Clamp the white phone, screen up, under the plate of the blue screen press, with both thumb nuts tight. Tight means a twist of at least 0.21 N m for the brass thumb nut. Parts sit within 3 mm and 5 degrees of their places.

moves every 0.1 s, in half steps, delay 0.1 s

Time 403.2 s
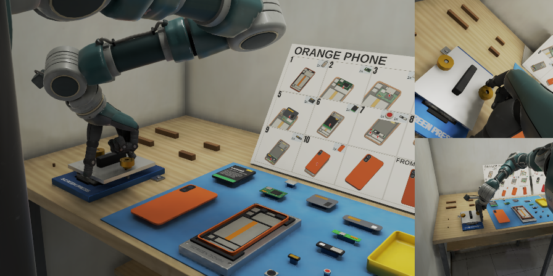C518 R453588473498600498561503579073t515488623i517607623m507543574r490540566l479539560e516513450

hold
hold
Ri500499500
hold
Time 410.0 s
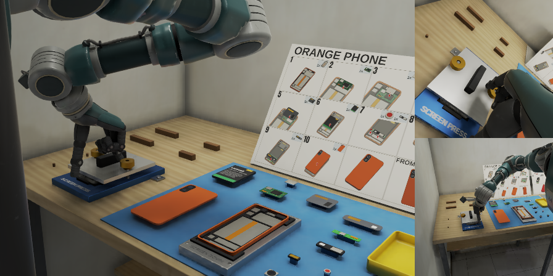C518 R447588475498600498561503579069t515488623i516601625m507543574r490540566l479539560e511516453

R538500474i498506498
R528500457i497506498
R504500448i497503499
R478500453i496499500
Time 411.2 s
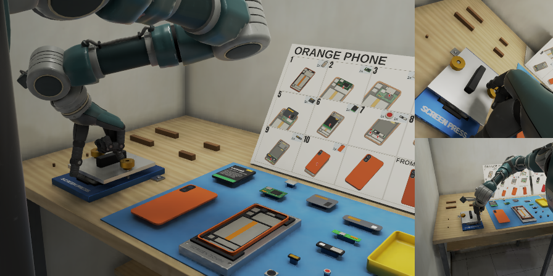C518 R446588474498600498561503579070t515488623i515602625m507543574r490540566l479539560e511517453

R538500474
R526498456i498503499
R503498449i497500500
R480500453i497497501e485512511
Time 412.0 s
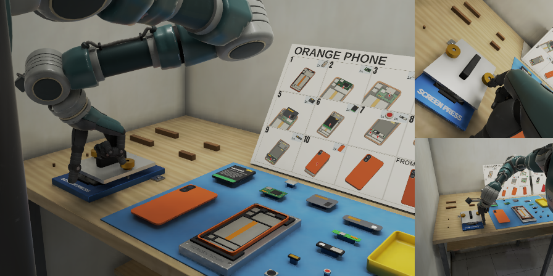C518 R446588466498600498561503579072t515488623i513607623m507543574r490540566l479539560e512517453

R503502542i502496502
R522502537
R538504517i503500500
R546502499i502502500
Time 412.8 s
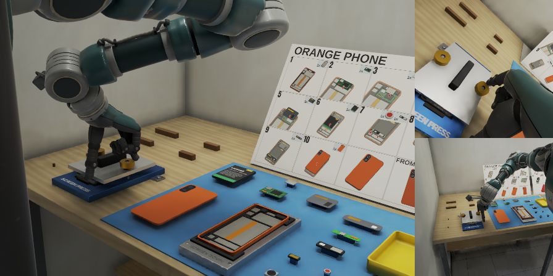C518 R454588470498600498561503579073t515488623i517609623m507543574r490540566l479539560e517512450

R457500472i498497501
R451500493i500497501
R460500521
R476500538
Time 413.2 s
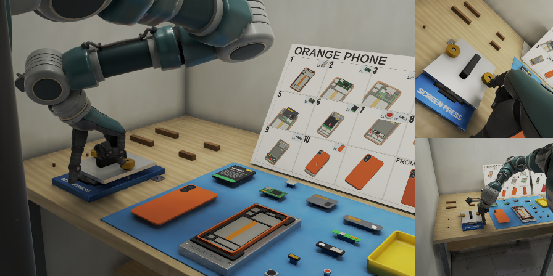C518 R446588466498600498561503579072t515488623i514606623m507543574r490540566l479539560e512517452

R502500544i501500500
R522498537i501502499
R538498517
R545498496i500501500
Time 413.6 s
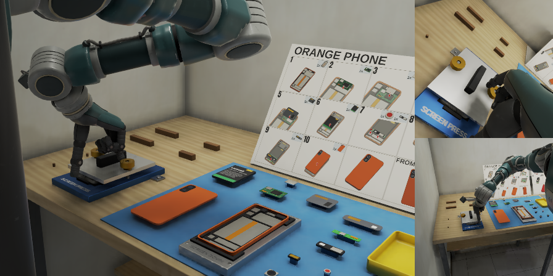C518 R447588475498600498561503579071t515488623i515605624m507543574r490540566l479539560e511517453

R536500474
R526500463
R512500470
Ri499496501
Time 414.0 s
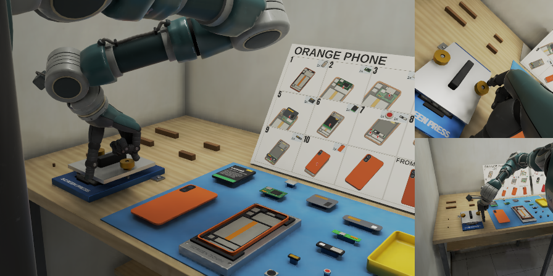C518 R454588470498600498561503579073t515488623i515608623m507543574r490540566l479539560e517512449

hold
Ri500498501
hold
hold
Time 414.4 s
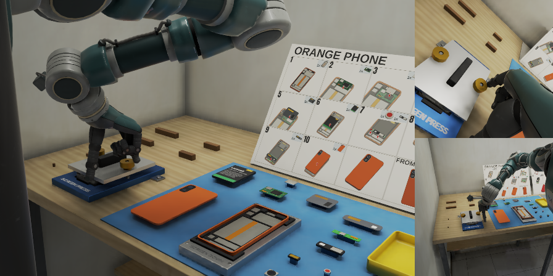C518 R454588470498600498561503579072t515488623i514606623m507543574r490540566l479539560e518512449

hold
R497500497i501498501
hold
hold
hold
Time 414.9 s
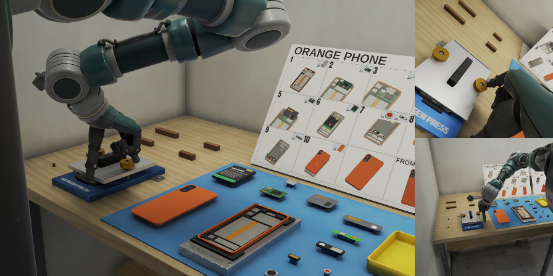C518 R454588470498600498562503579072t515488623i514606623m507543574r490540566l479539560e517512449

R486500481i502497501
R472498467e481512514
R455498472e468524522
R449500493i502494502
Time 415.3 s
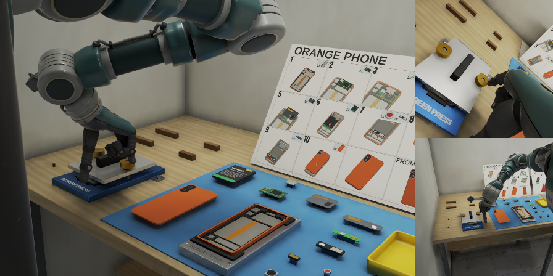C518 R451588466498600498562503579073t515488623i515607623m507543574r490540566l479539560e516514450

R460502519i501497501
R476500538i502495502
R499500545i503494502
R521502540i503495502
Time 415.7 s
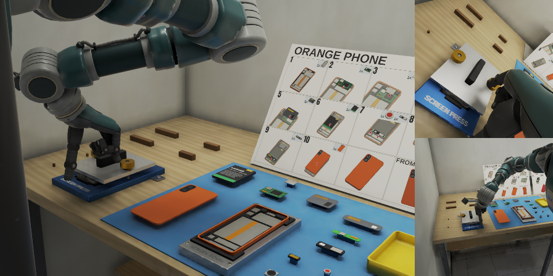C518 R444588470498600498562502579071t515488623i514604624m507543574r490540566l479539560e509518454

R539502520i503496501
R546500499i500502500
R536498474i498504499
R528500457i497506498
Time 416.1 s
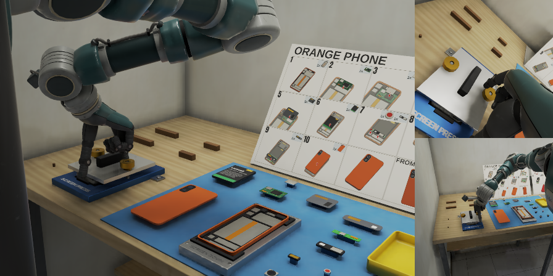C518 R450588474498600498561503579071t515488623i520603625m507543574r490540566l479539560e514514452

R503498449i497500499
R480500453i496497501
R457502472i496498500
R451502493
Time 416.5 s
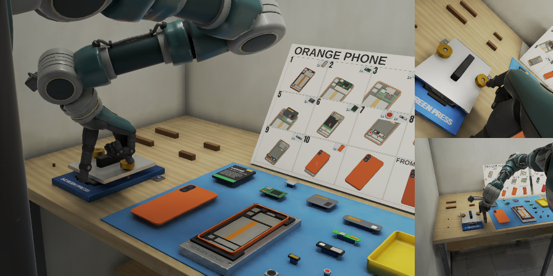C518 R451588466498600498561503579072t515488623i515606624m507543574r490540566l479539560e516514450

R460500519
R477500536i501502499
R503498542i502504499
R522498537
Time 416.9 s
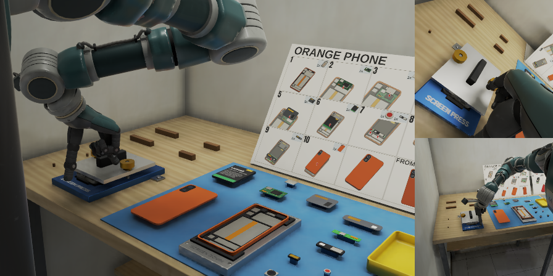C518 R444588471498600498561503579070t515488623i514601625m507543574r490540566l479539560e510519454

R538498517
R544500498
R536500474
R523500459
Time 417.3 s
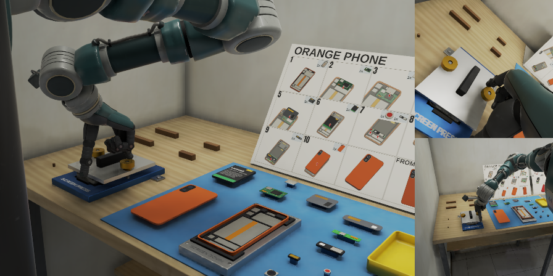C518 R451588474498600498561503579072t515488623i516607623m507543574r490540566l479539560e515514451

R499500452
R478500457i499497501
R457500472e468524522
R451500493i500497501e463526524
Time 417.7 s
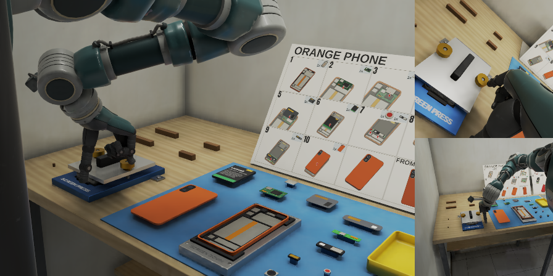C518 R451588466498600498561503579072t515488623i514607623m507543574r490540566l479539560e516514450

R460500521
R478500539
R502498544i501503499
R522498537
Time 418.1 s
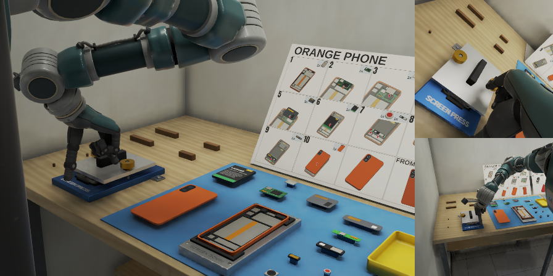C518 R444588471498600498561503579070t515488623i515602625m507543574r490540566l479539560e509518454

R538498517
R545498496i500503499
R536500474
R526500461i498502499
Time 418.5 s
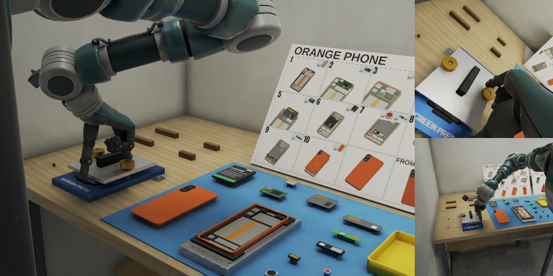C518 R451588474498600498561503579072t515488623i517606624m507543574r490540566l479539560e515514451

R513500468i498499500
hold
Ri499499500
hold
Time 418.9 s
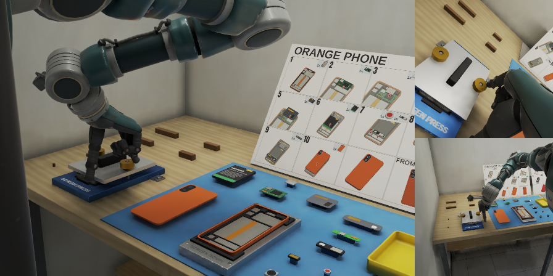C518 R454588469498600498561503579072t515488623i515605624m507543574r490540566l479539560e517512449

R496500494
R486500481i501501500
R471500469
R456500474
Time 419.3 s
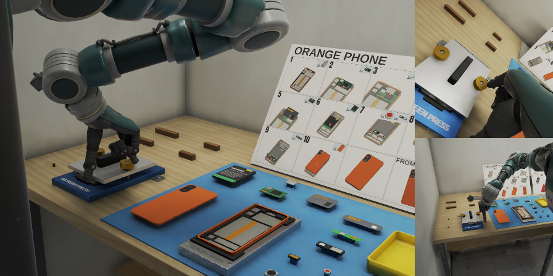C518 R452588468498600498562503579072t515488623i514606623m507543574r490540566l479539560e517512450

R451500493
R460500519i502499500
R476498538
R502498544
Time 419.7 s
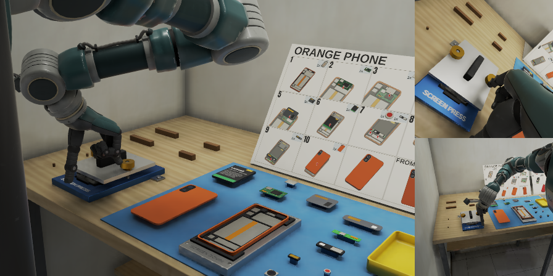C518 R445588468498600498562503579072t515488623i513607623m507543574r490540566l479539560e510519453

R521500539i503499501
R539500520i501501500
R544498498i499500500
R536498474
